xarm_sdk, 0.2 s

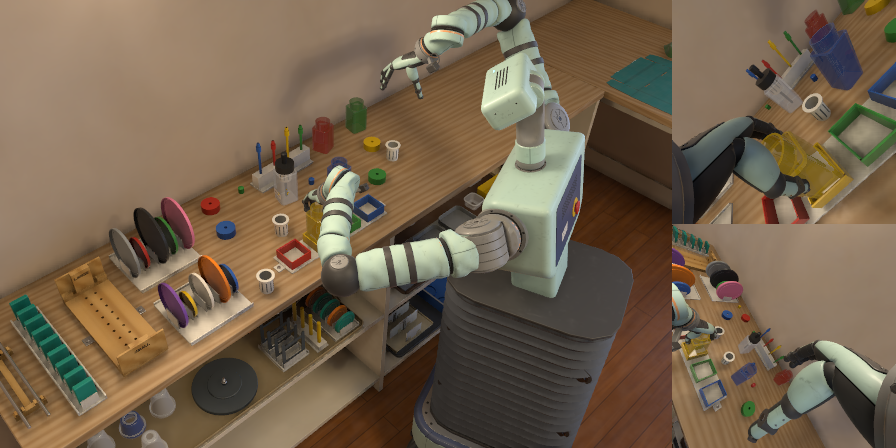R 425 -84 415, 0 -1 -100, 100 0 0, 81, tips 13 -10 103, 18 89 104, 3 90 105. L 554 115 99, 1 2 -100, -94 35 0, 49, tips 13 -9 105, 19 -71 105, 5 -71 105. Base. Camera -126 1331 1361, 34 -65 -68, -89 -46 0
right.set_servo_cartesian([424.6, -83.7, 415.0, -179.8, 0.3, 90.1])
right.set_gripper_position(850)
right.move_thumb(12.6, -10.3, 103.3)
right.move_index(17.8, 89.0, 104.3)
right.move_middle(3.4, 89.6, 105.3)
left.set_servo_cartesian([554.1, 115.5, 98.7, -180.0, 1.2, -110.3])
left.set_gripper_position(519)
left.move_thumb(13.3, -9.0, 104.7)
left.move_index(19.2, -70.8, 105.4)
left.move_middle(4.5, -70.7, 105.1)
base.move(0.0, 0.0, 0.0)

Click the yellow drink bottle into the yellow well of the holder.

right.set_servo_cartesian([423.9, -83.9, 415.3, -179.9, 0.3, 90.1])
left.set_servo_cartesian([553.8, 115.4, 92.4, -179.9, 1.2, -110.3])
left.set_gripper_position(362)
left.move_thumb(17.3, -55.6, 86.6)
left.move_index(17.6, -44.9, 100.4)
left.move_middle(4.0, -44.9, 97.1)
base.move(-0.1, -0.2, 0.0)
